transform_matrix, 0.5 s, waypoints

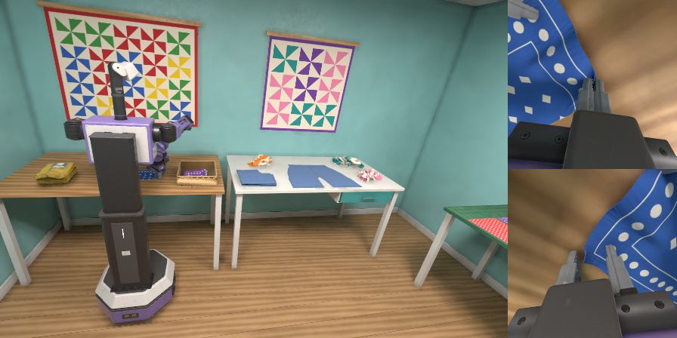R 493 -137 16, -4 4 -100, -68 73 6, 37. L 360 -129 16, 18 1 -98, -70 -70 -13, 2. Base. Camera -1443 -433 881, 89 -22 -39, -20 -98 9
right matrix: -0.735 -0.677 -0.040 0.493 -0.678 0.733 0.045 -0.137 -0.001 0.060 -0.998 0.016; gripper: 0.037
left matrix: 0.689 -0.703 0.180 0.360 -0.715 -0.699 0.008 -0.129 0.120 -0.134 -0.984 0.016; gripper: 0.002
base: 0.000 0.000 0.000

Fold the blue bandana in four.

right matrix: -0.735 -0.677 -0.039 0.493 -0.678 0.733 0.044 -0.137 -0.001 0.059 -0.998 0.009
left matrix: 0.688 -0.703 0.181 0.360 -0.715 -0.699 0.009 -0.129 0.120 -0.136 -0.983 0.015; gripper: 0.000
base: 0.000 0.000 -0.001
